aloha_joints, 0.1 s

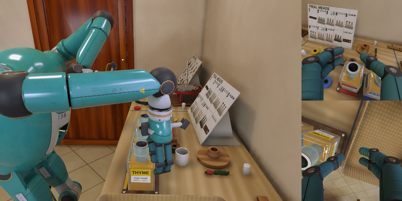R joints 96 72 -75 73 103 -90 90, 554 -364 183, -4 7 -100, 38 -92 -8, 29, tips 0 -24 145, 12 22 146, -12 22 147. L joints 141 20 -103 116 -116 99 49, 463 -37 288, 90 22 -38, 24 -97 1, 32, tips 0 25 145, 12 -23 146, -12 -24 147. Torso joints 457. Base. Camera 553 -858 544, -3 94 -34, 100 3 0
[2.463, 0.346, -1.794, 2.020, -2.028, 1.724, 0.863, 0.25, 0.000, 0.025, 0.145, 0.012, -0.023, 0.146, -0.012, -0.024, 0.147, 1.668, 1.263, -1.311, 1.278, 1.796, -1.578, 1.564, 0.23, 0.000, -0.024, 0.145, 0.012, 0.022, 0.146, -0.012, 0.022, 0.147, 0.457, 0.000, 0.000, 0.000]

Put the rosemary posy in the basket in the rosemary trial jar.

[2.467, 0.504, -1.740, 2.122, -1.880, 1.718, 0.850, 0.25, 0.000, 0.024, 0.145, 0.012, -0.023, 0.146, -0.012, -0.024, 0.147, 1.635, 1.152, -1.329, 1.128, 1.772, -1.503, 1.799, 0.23, 0.000, -0.024, 0.145, 0.012, 0.023, 0.146, -0.012, 0.023, 0.146, 0.458, 0.000, 0.000, 0.000]
